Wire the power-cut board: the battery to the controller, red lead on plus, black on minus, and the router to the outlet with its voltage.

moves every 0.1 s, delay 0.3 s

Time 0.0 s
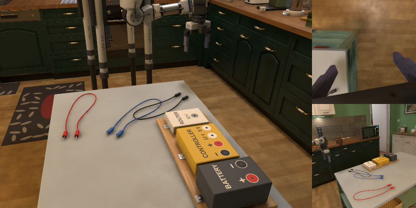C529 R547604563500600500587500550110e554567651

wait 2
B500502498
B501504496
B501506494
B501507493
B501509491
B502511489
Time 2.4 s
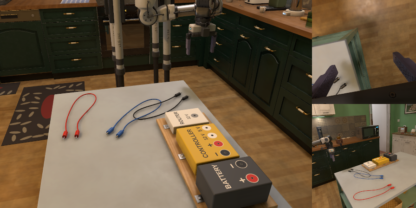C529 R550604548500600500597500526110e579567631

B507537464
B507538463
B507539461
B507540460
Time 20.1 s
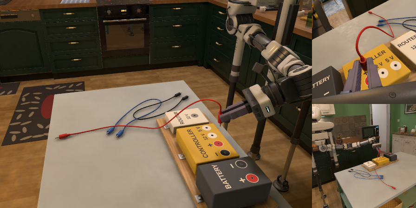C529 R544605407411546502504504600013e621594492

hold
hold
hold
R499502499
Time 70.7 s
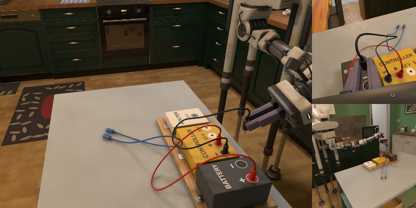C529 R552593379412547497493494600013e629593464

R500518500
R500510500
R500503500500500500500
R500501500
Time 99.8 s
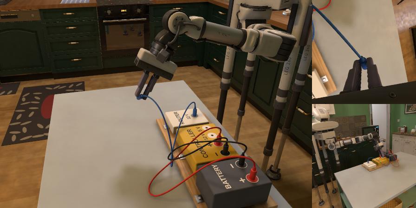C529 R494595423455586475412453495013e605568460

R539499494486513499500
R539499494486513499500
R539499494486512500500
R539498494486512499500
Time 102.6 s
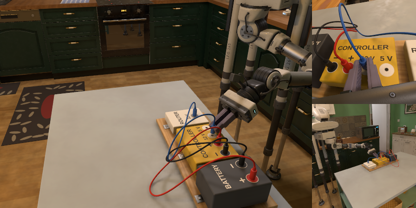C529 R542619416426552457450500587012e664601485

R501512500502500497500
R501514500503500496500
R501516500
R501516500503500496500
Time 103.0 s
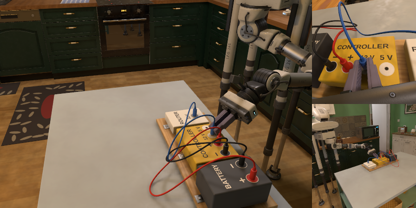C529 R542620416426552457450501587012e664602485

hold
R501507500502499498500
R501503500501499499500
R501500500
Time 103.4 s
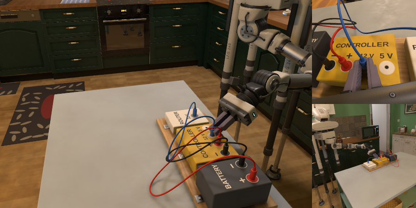C529 R542621416426552458450500587012e664602485

R501498500500500500500
hold
hold
R501498500500500500516
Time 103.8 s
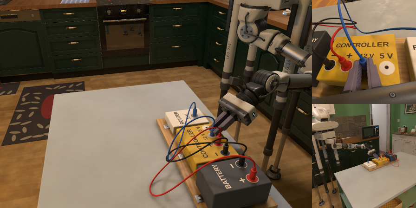C529 R542621416426552457450500587012e664602485

hold
hold
hold
hold
hold
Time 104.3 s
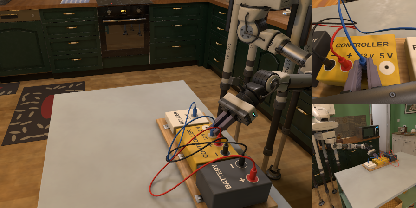C529 R542620416426552457450500587026e664602485

hold
R503498502
R507495504
R513486508501500498500
R518477511502500496500
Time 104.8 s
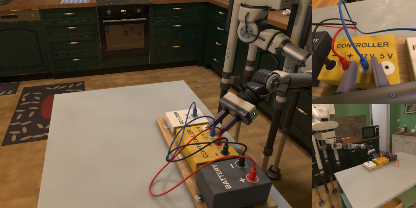C529 R542620416426552457450500587028e664602486

R522467513504500493500e514463503
R522460513506500491500e511453500
R522456513507500489500
R522456513507500488540
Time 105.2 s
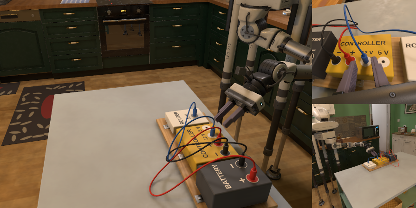C529 R550611420429558459450500587028e670593488

R522457512506500489540
R520459512506501490540
R515470509505501492540
R509482505503500495540
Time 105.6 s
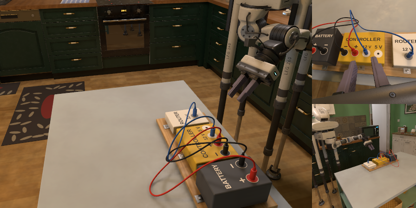C529 R561589426441573466450500586028e672572488

R504492502501500498540
R501497500500500499540
R500500499500500500540
hold
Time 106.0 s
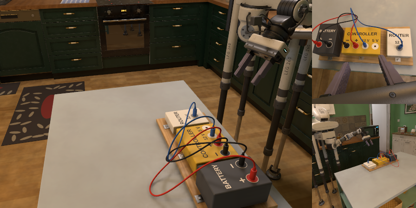C529 R564582429446578469450500587078e672563489

R500501500
hold
hold
hold
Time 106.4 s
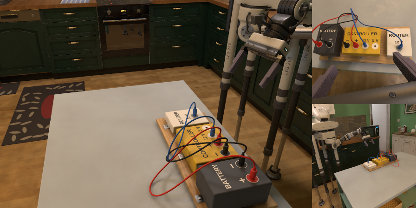C529 R564582428446578469450500587110e672563489

hold
hold
R500501500
hold
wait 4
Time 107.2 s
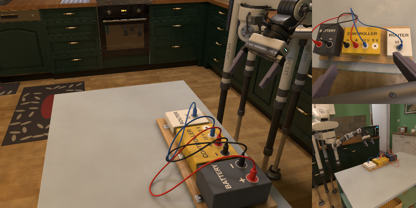C529 R564583428446578469450500587110e672564489

hold
hold
hold
hold
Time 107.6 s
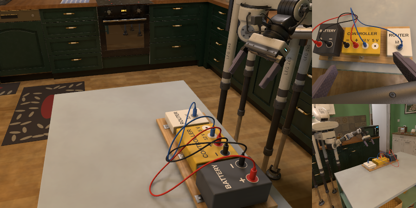C529 R564583428446578469450500587110e672564489

hold
hold
hold
hold
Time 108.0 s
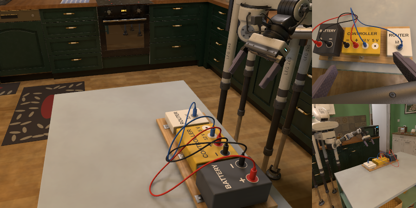C529 R564583428446578469450500587110e672564489

done
